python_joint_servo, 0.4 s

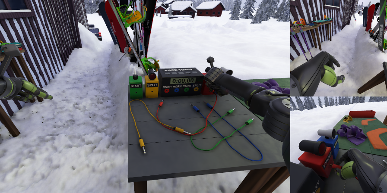R joints 93 34 -101 42 -129 64 -54, 736 -466 833, 62 0 -79, -3 -100 -2, 0, tips 14 38 124, 16 61 126, 6 45 63, -10 43 56, -22 41 51. L joints 66 56 -36 105 49 -83 90, 588 308 950, 46 -46 -76, -71 -71 0, 17, tips 15 -24 124, 15 -69 126, 6 -43 75, -10 -40 66, -22 -39 60. Torso joints 229. Base. Camera 110 -10 1220, 84 -10 -54, -11 -99 0
right.servo_j([1.625, 0.593, -1.759, 0.737, -2.252, 1.120, -0.938])
right.gripper.move(0.000)
right.move_thumb(0.014, 0.038, 0.124)
right.move_index(0.016, 0.061, 0.126)
right.move_middle(0.006, 0.045, 0.063)
right.move_ring(-0.010, 0.043, 0.056)
right.move_little(-0.022, 0.041, 0.051)
left.servo_j([1.144, 0.970, -0.636, 1.827, 0.858, -1.457, 1.577])
left.gripper.move(0.017)
left.move_thumb(0.015, -0.024, 0.124)
left.move_index(0.015, -0.069, 0.126)
left.move_middle(0.006, -0.043, 0.075)
left.move_ring(-0.010, -0.040, 0.066)
left.move_little(-0.022, -0.039, 0.060)
torso.move(0.229)
base.move(0.000, 0.000, 0.000)

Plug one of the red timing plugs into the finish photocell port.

right.servo_j([1.627, 0.601, -1.760, 0.757, -2.255, 1.122, -0.930])
right.gripper.move(0.007)
right.move_thumb(0.014, 0.032, 0.124)
right.move_index(0.016, 0.066, 0.126)
right.move_middle(0.006, 0.045, 0.064)
right.move_little(-0.021, 0.041, 0.051)
left.servo_j([1.144, 0.970, -0.635, 1.828, 0.859, -1.457, 1.578])
left.gripper.move(0.018)
left.move_thumb(0.015, -0.024, 0.125)
left.move_index(0.015, -0.070, 0.125)
left.move_middle(0.006, -0.044, 0.074)
left.move_little(-0.021, -0.039, 0.059)
